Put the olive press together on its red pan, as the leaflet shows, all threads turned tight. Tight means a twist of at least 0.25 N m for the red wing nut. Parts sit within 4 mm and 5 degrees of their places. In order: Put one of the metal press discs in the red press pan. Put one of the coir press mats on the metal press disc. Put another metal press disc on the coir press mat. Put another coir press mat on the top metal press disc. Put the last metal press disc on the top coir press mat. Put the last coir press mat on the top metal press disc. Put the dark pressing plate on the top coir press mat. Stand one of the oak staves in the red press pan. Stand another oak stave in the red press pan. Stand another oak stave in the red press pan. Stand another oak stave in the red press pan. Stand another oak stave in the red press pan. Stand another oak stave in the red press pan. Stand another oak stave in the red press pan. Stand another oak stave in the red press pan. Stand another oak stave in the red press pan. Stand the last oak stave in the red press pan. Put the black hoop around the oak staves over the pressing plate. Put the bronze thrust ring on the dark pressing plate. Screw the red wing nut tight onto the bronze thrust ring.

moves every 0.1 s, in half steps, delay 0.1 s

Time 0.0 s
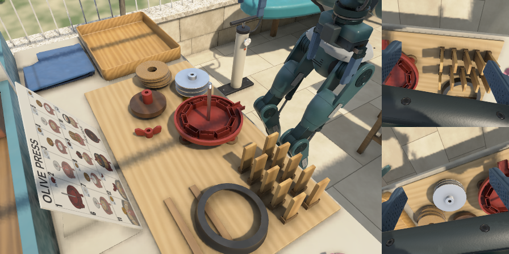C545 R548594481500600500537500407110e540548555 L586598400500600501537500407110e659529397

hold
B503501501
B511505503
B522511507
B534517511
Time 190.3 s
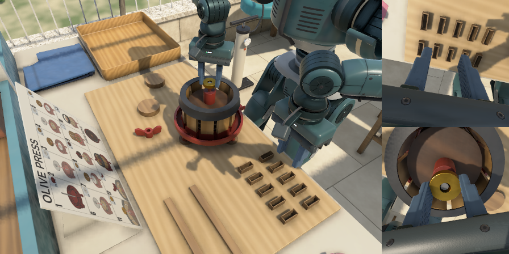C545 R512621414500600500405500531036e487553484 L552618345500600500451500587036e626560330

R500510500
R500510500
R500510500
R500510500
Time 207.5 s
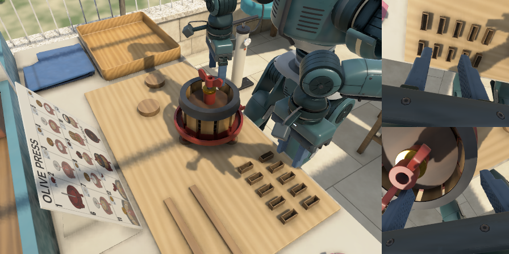C545 R515621421500600500473500596088e487550489 L552618345500600500451500587036e626560330

R415500463500448500500
R412500494499450501500
R418500522499450501500
R442498543499450501500
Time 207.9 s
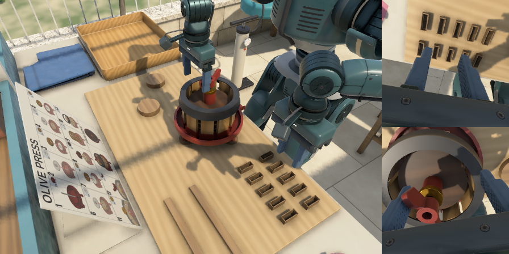C545 R498621419500600500440500580088e485554491 L552618345500600500451500587036e626560330

R467498555500450500500
R502500551500448500500
R531500537500448500500
R552502510500448500500
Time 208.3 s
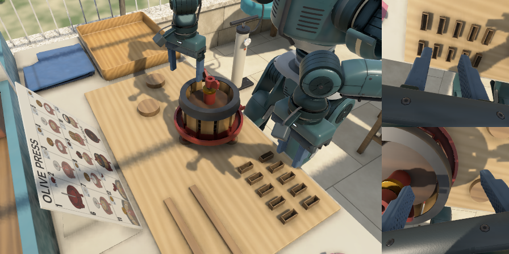C545 R497621428500600500415500553088e484555501 L552618345500600500451500587036e626560330

R562500484500450500500
R557500452500450500500
R544500428500448500500e513496417
R516502411500448500500
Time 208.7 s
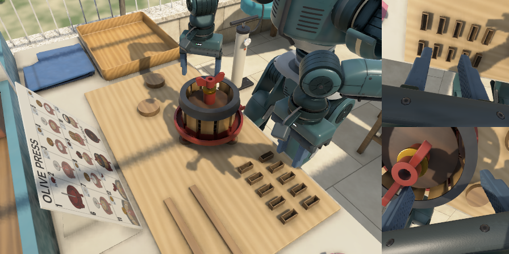C545 R508621420500600500402500519088e485555491 L552618346500600500451500587036e626560330

R488500408500450500500
R461500420500450500500
R443498442500450500500
R435498471499450501500
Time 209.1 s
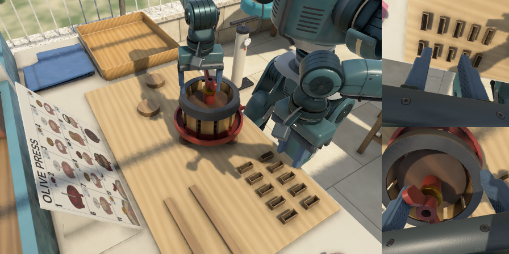C545 R502621404500600501402500483088e489558477 L552618345500600500451500587036e626560330

R438498499499450501500
R457500528499450501500
R481500547500450500500
R514500551500448500500
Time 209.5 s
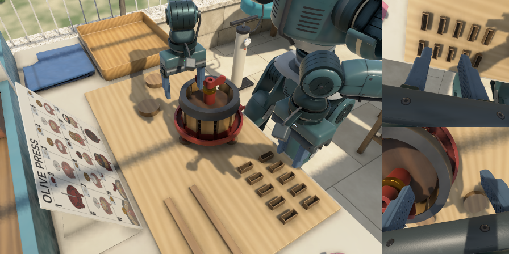C545 R493620408499600500414500449088e486559482 L552618345500600500451500587036e626560330

R545502546500448500500
R572502525500448500500
R586504502501448499500
R585504472501448499500
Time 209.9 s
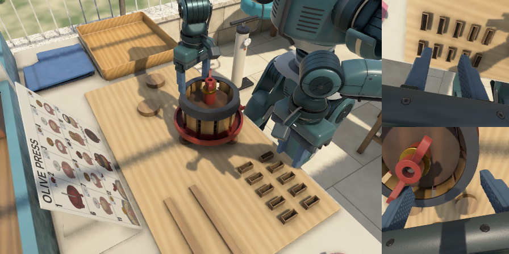C545 R505621413500600500438500422088e486559485 L552618345500600500451500587036e626560330

R575502448500450500500e525496428
R553502428500450500500
R525498422500450500500
R494498431500450500500
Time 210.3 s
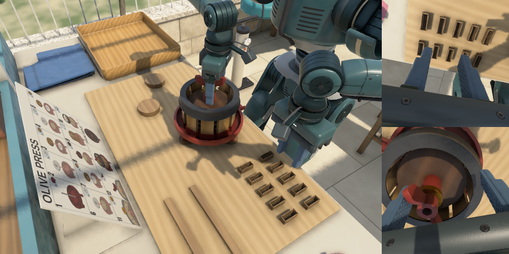C545 R516621401500600501471501404088e491560470 L552618345500600500451500587036e626560330

R468498447497450500500
R454500478500450500500
R450500509500450500500
R463500539499450501500
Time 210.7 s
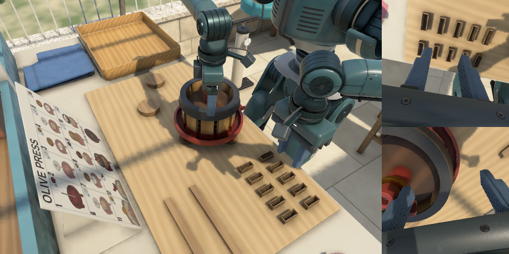C545 R509621395500600501506501400088e492562468 L552618345500600500451500587036e626560330

R482500562499448501500
R514500574500448500500
R539500577501450499500
R556500557501450499500
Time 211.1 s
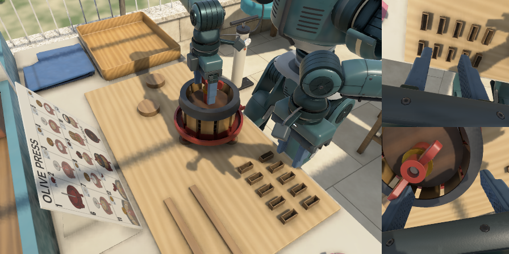C545 R510621409500600500541500409088e487562480 L552618345500600500451500587036e626560330

R559500532501450501500
R540502512501466501500
R513502504501486499477
R487504504
